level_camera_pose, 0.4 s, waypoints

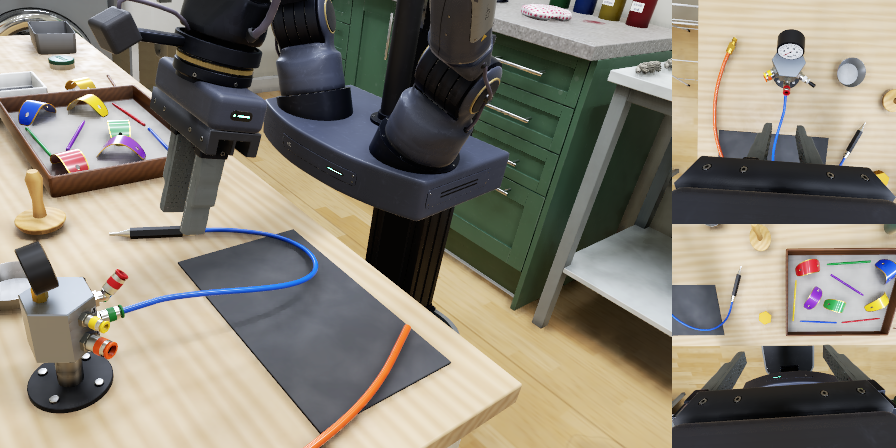R -190 155 826, 0 100 0, -67 0 74, 110. L -109 261 450, -18 97 -14, -60 0 80, 34. Camera 416, 5 50 86, 99 -11 0
R453539457500600500433500574110 L473565362482597486440500580034

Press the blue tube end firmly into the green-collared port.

R452539457500600500433500574110 L474563364482597486440500580034
